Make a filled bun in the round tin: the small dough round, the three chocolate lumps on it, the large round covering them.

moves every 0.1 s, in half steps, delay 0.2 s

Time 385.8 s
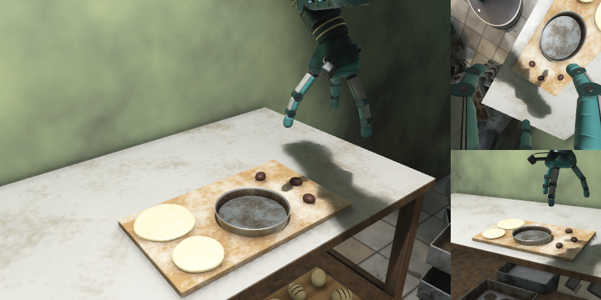C526 R549579447500600500436500577148t500416653i573542653m427542653e548501399

hold
R494510499500494500500t500506500i495497500m505497500
R484524501500482500500t500512500i490494500m510494500
R470544499500468500500t500511500i490494500m510494500
R458560498500454500500t500509500i491495500m509495500
R458558496500454500500t500506500i491495500m509495500e470574471
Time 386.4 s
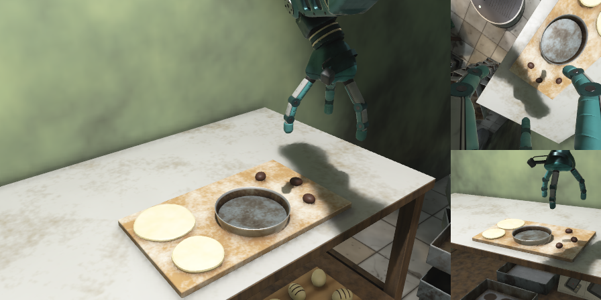C526 R547583447500600500429500570134t500425653i565538653m435538653e547504398

R468538493502466500500t500505500i491495500m509495500e481590468
R479526488502476500500t500505500i491495500m509495500
R483524486500478500500t500507500i491495500m509495500
R483524488500476500500t500508500i491495500m510495500
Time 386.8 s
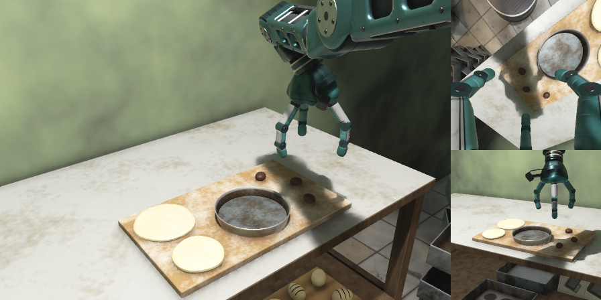C526 R539593446500600500411500546112t500433653i555532653m445532653e541521392

R474528482500468500500t500508500i490494500m510494500
R463540465500454500500t500508500i490494500m510494500
R456542448500444500500t500508500i490494500m510494500
R460538434502442500500t500508500i490494500m510494500
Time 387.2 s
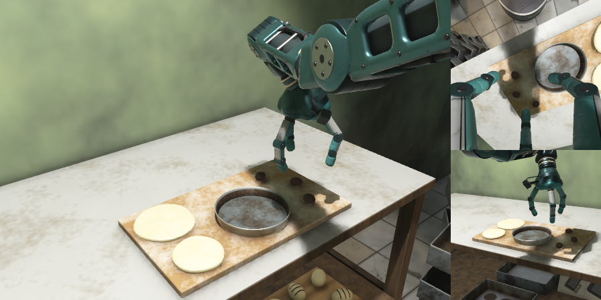C526 R534599442500600500403500525089t500442653i544525653m456525653e539533386

R463530424502442500500t500508500i489494500m511494500
R467524415500440500500t500511500i489494500m511494500
R472520409500440500500t500512500i495497500m505497500
R472516405500442500500t500513500i495497500m505497500
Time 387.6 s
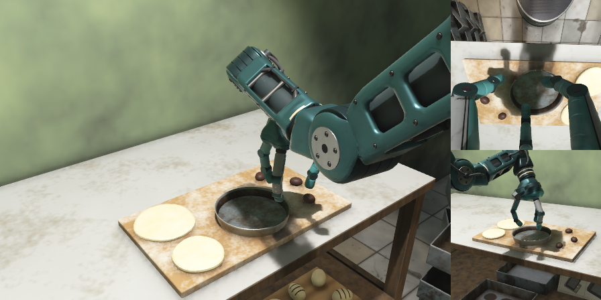C526 R525607427500600500402500480064t500452653i532518653m468518653e537554367

R475514401500442500500t500510499i498499499m502499499
R477514402500440502500t500508497i487492495m513493495
R478512404498442502500t500503500i499499500m501499500
R482510410498446500500t500504499i495497498m505497498
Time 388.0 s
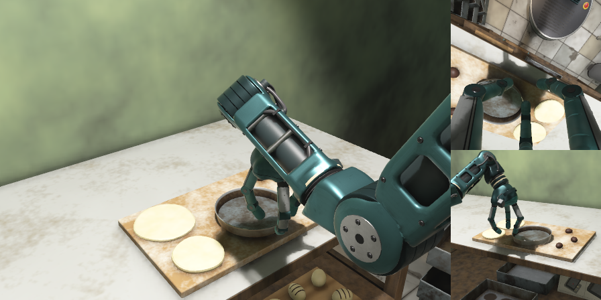C526 R519611405500600500421501439045t500467652i526515652m474515652e541569345

R486510427500456500500t500513496i487493494m513493494
R490508449500468502500t500499501i503502501m497502501
R494504471498482502500t500497502i507504503m493504503
R497502490498492500500t500494503
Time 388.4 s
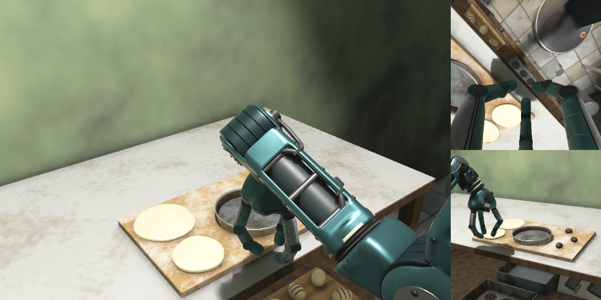C526 R515613387500600501449501414022t500476650i515509648m485509648e549575328

hold
R500500502
hold
B504500501
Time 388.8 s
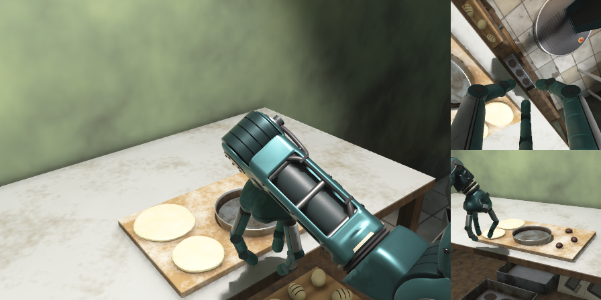C526 R515613385500600500454500411041t500471653i525514652m475514652e551576325

B516500505
B531500511
B544501516
B551501519
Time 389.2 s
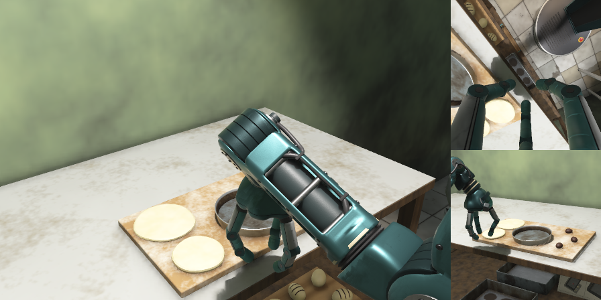C526 R512612387500600500455500411041t500471653i525514653m475514653e549576327

B553501518
B548501516
B537500512
B522500507
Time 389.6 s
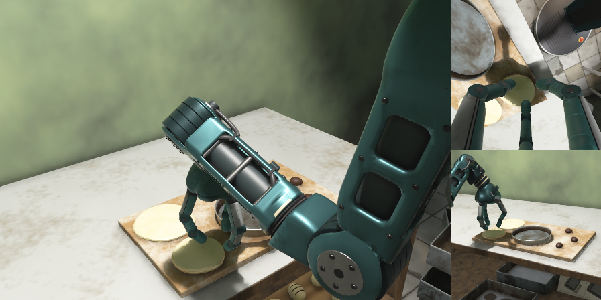C526 R491614401500600499460500408041t500471653i525514653m475514653e534576342

hold
hold
hold
hold
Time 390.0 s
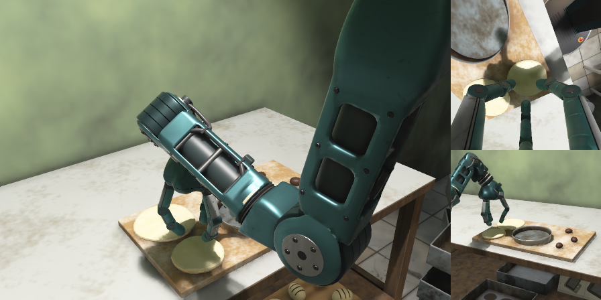C526 R484613406501600499462500408041t500471653i525514653m475514653e526576349

hold
hold
hold
hold
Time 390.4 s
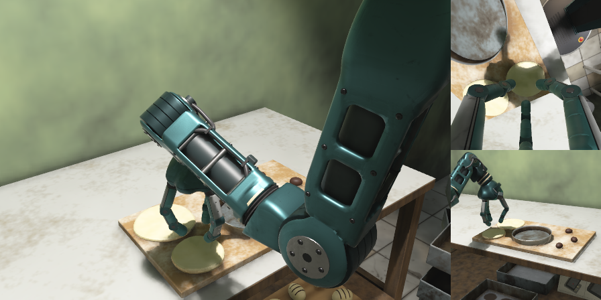C526 R485613405500600500462500408041t500471653i525514653m475514653e526576349

R500518496
R496536496
R494542495
R496538498
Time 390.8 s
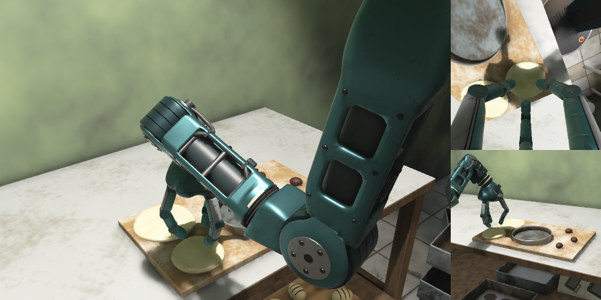C526 R484616405500600500462500408041t500471653i525514653m475514653e526576348

R500530500
R502522500
R500510500502500502500
R500504498
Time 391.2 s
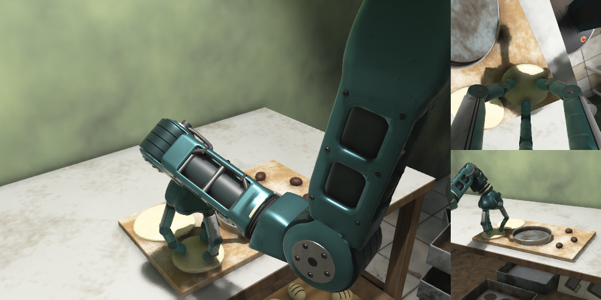C526 R484623404500600500462500408041t500471653i525514653m475514653e527576347

hold
hold
R500504500
R500506500t500503500i498499500m502499500
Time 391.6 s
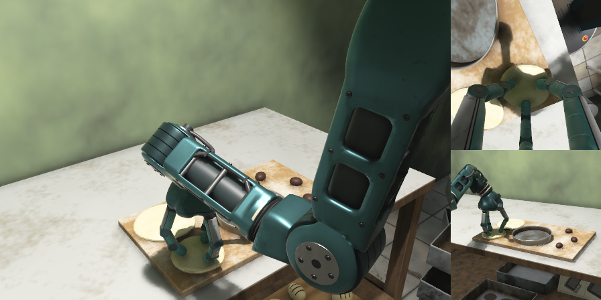C526 R484624404499600501462500408041t500471653i525514652m475514652e528576347

Rt500505500i496498500m504498500
Rt500505500
Rt500505500i496498500m504498500
Rt500505500i496498500m504498500
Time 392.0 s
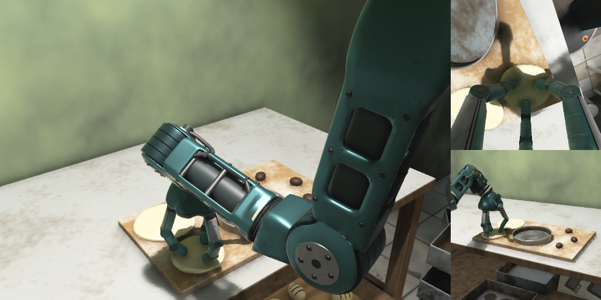C526 R484624404499600501462500408036t500474653i523513652m477513652e528576347

Rt500506500i496498500m504498500
Rt500506500i496498500m504497500
Rt500506500i496497500m505497500
Rt500507500i495497500m505497500
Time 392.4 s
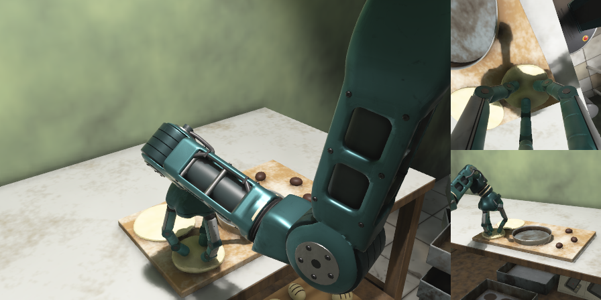C526 R484624404499600501462500408028t500479653i520512653m480512653e528576347

Rt500507499m505497499
Rt500508499i494497499m506497499
Rt500508499i494497499m506497499
Rt500503499i494497499m506497499
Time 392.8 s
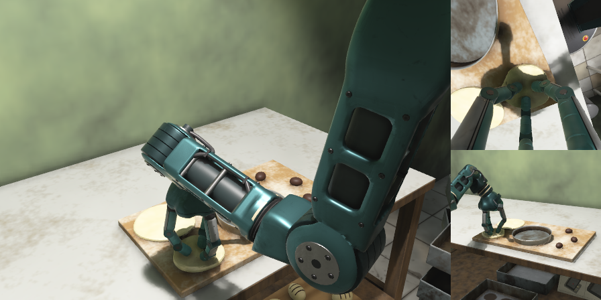C526 R484624404499600501462500408020t500484654i517510653m483510653e528576347

Rt500501499i494497499m506497499
Ri494497499m506496499
Ri494496499m506496499
Ri494496499m507496499
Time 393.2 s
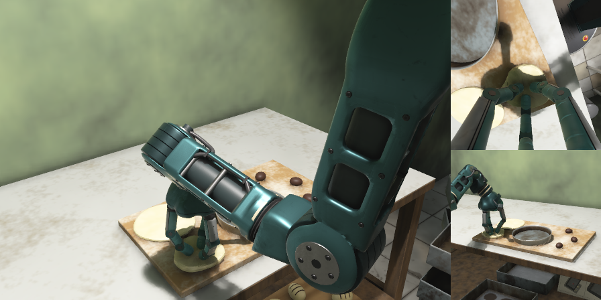C526 R484624404499600501462500408014t500486653i514508653m486508653e528576347

Ri498499499m507496499
Rt500506497i493496496m507496496
Rt500513494i485491491m514492490
Rt500518491i478487486m520488485
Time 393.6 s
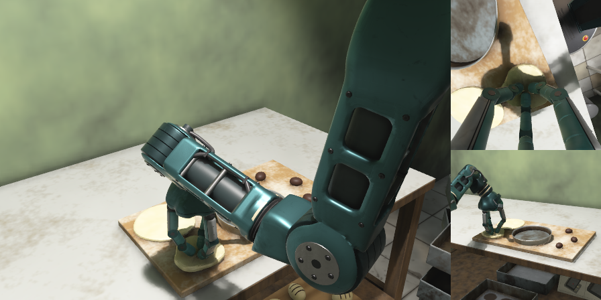C526 R484624404499600501462500408010t500486653i512507654m490506654e528576347

Rt500516491i479488486m519489486
Rt500513493m515491490
R500502500
hold
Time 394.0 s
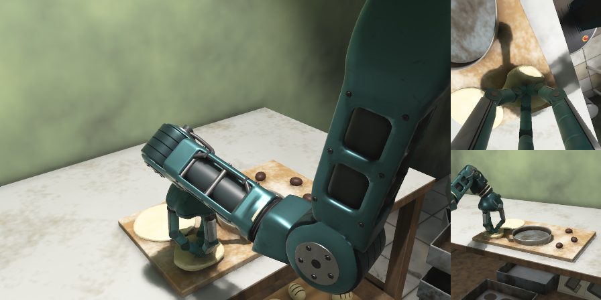C526 R484625404500600500462500408000t500492651i507504651m496502649e528576347

Rm515491489
hold
R500498500
R500484500
R502464502
R509442513m516491489
R522434528
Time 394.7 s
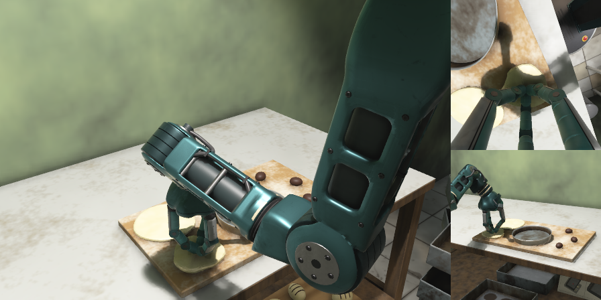C526 R484623404500600500462500408000t500493651i506504651m495503650e528576347

R542456550
R556484567t500499501i501500501m498501502
R540498550t500502501i498499501m501500502
Rt500503501i498499501
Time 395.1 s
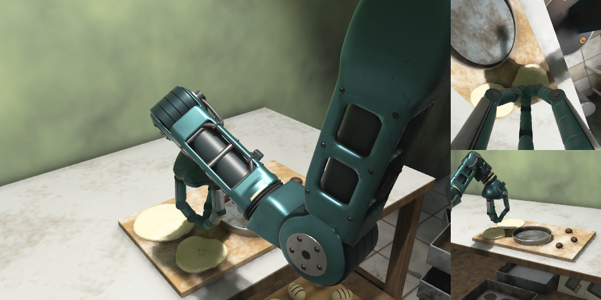C526 R489612410499600500462500408000t500493651i506504651m495503650e527576350

Rt500503500m501499500
R498500498500500500500t500507496i492495495m508496495
R493502489t500503497i495497496m504498496
R482506478500500498500t500491499i506504498m493504499
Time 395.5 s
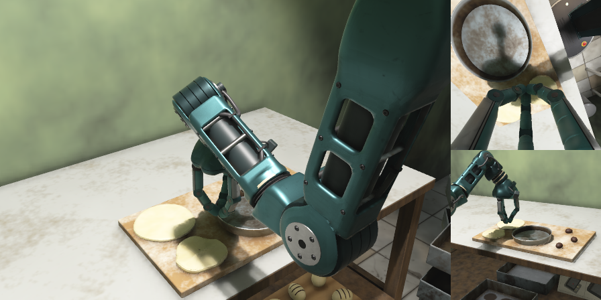C526 R494611417499600500462500408000t500492654i508504654m493504653e527575352

R469510463t500481500i516509500m483510500
R458512450t500480500i518510500m482511501
R462512452i514508501
R473510465
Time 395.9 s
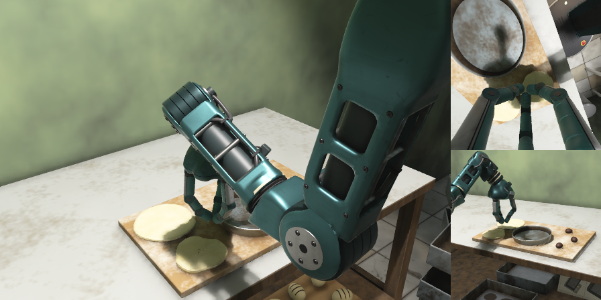C526 R490613412500600500462500408012t500484652i512507651m488507651e527576351

R484504480
hold
hold
hold
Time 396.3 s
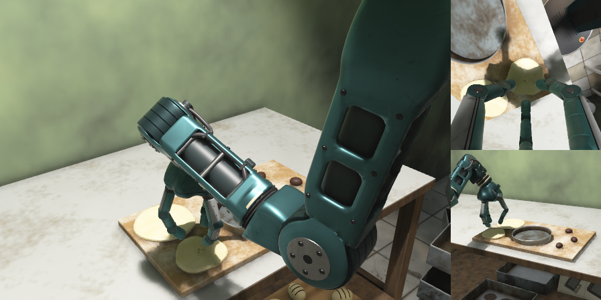C526 R484615404501600500462501408041t500471652i525515652m475514652e526576348

R500500500
R500506500
R500524500
R500540500
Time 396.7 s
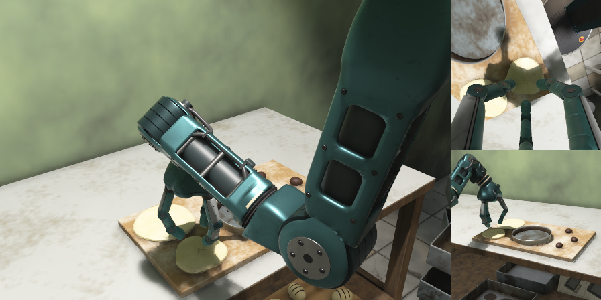C526 R484615404500600500462500408042t500471652i525515652m475515652e526576348

R500540500
R500534500
R500526498
R500520498
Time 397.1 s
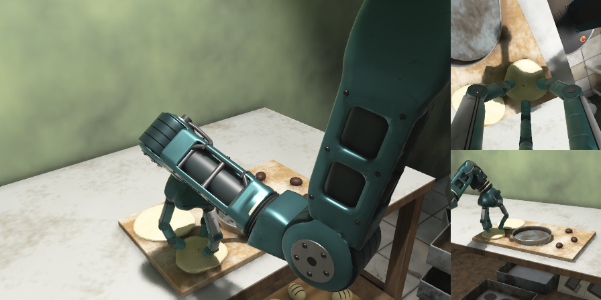C526 R484621404500600500462500408042t500471652i525515652m475515652e527576347

hold
hold
hold
Rt500503499i496498499m504498499
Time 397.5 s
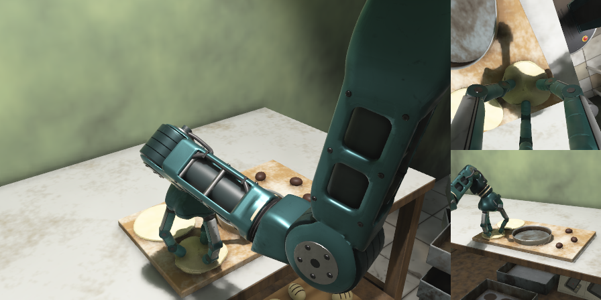C526 R484625404500600500462500408042t500471652i525515652m475514652e528576347

Rt500508497i490494496m510494496
Rt500513495i483490492m517490492
Rt500514495i482490492m518490492
Rt500512496
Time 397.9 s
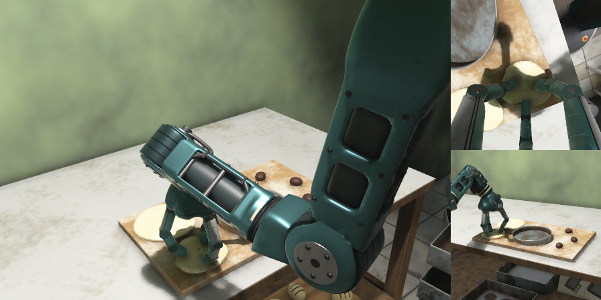C526 R484625404500600500462500408036t500473651i523513651m477513651e528576347

Rt500509497i490494496m510494496
Rt500508498i492495497m507496498
Rt500507498i492496497m506496498
Rt500507498m506496497
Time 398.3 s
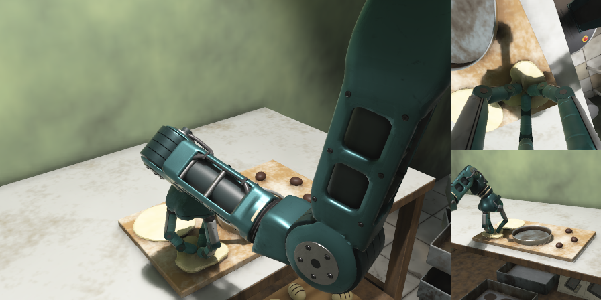C526 R484625404500600500462500408008t500484648i510506646m492505645e528576347

Rt500507498i491495496m507496497
Rt500507498
Ri490494495m508496496
Rt500506498
Rt500506498i489494494m509495495
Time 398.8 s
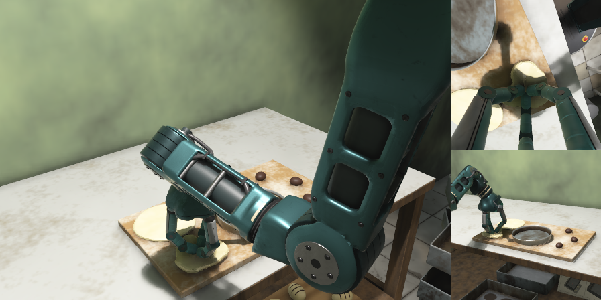C526 R484625404500600500462500408001t500490647i509505647m494503646e528576347

R500500500t500506498
R500494500t500506497i488493494
R500488500t500507497m509495495
R500484500i487493493
R500476500m509495494
R500464500t500508496i486492492m510494494
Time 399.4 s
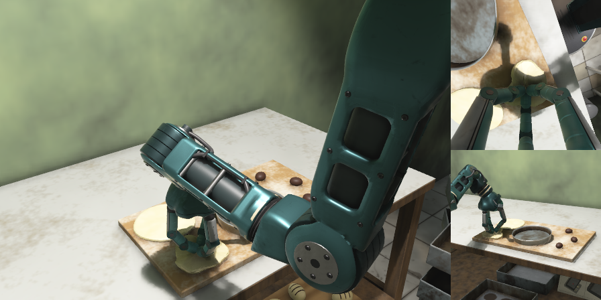C526 R484624404500600500462500408000t500490648i508505648m495503647e528576347

R498458500
R500462500t500509496
R500474500m511494493
R500488500i485492491
